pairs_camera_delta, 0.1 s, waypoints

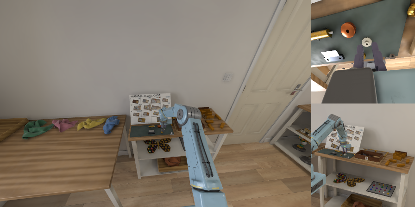R 66 216 973, -2 73 69, 99 -6 10, 19. Base. Camera 1534, 0 -85 -52

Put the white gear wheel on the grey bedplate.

position x=-1 y=+18 z=+9 grip=-1 | base forward=+0 left=+0 turn_left=+0.0
